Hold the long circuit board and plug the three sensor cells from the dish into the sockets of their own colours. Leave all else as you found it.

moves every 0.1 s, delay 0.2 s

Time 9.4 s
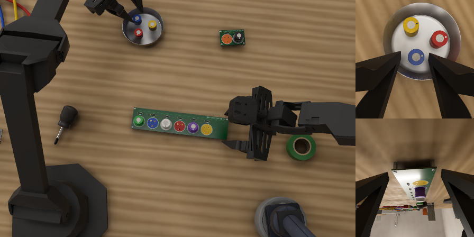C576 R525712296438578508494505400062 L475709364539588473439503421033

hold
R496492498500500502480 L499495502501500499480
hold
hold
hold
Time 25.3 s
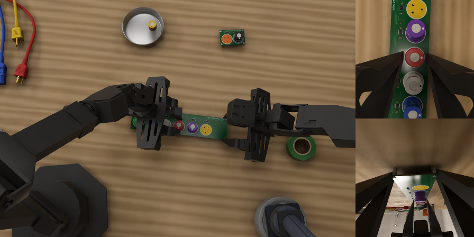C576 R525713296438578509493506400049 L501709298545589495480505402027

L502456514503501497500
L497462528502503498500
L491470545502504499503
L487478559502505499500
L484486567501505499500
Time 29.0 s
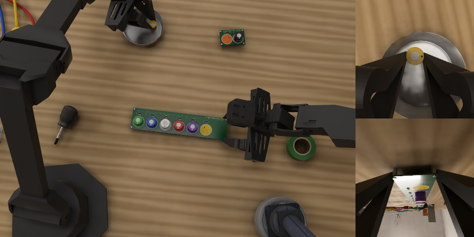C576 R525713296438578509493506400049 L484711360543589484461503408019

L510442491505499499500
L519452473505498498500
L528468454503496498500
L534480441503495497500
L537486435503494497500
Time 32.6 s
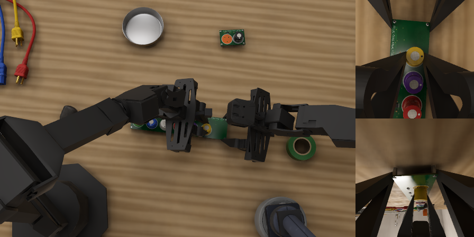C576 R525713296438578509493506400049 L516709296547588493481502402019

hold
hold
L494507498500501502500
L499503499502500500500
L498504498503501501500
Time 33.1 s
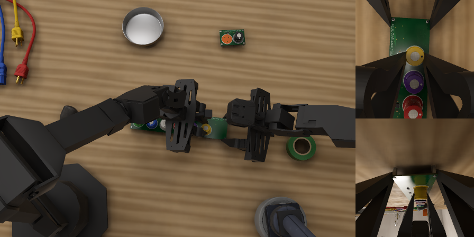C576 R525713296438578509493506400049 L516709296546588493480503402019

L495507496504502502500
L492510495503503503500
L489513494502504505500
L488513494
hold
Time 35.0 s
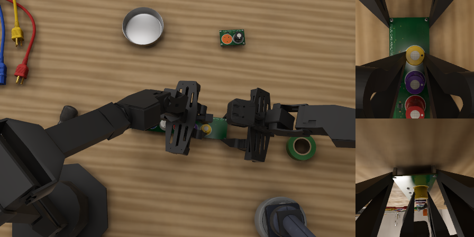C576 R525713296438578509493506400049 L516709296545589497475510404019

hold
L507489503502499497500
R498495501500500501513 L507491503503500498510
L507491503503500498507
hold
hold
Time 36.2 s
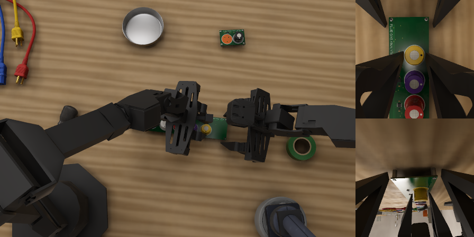C576 R525714296439578508493506400062 L516709295545589497476509403026

R517436500 L485449508502500498500
R519440500 L473450507502501498527
R517448501 L469455507
R514456502 L472463507
R508467503 L481476504
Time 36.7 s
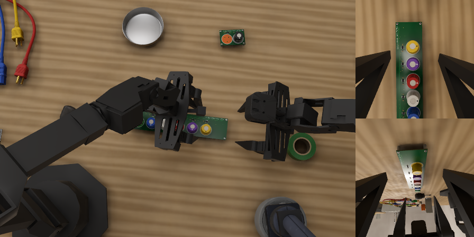C576 R532698294438578508494506400066 L510694296545589497475509403061

L490485502502500499500
hold
hold
hold
R499482504 L500494501
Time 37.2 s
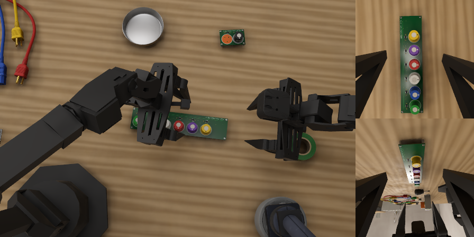C576 R535692294438578508494506400066 L504687297545589497475510404066

hold
hold
hold
hold
hold
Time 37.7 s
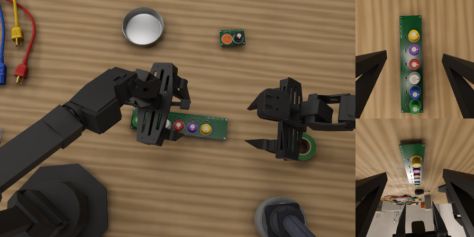C576 R535692294438578508494506400066 L504687297545589497475510404066

hold
hold
hold
hold
hold
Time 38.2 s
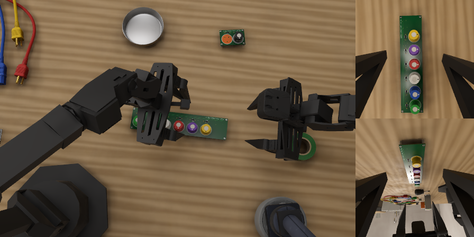C576 R535692294438578508494506400066 L504687297545589497475510404066

done
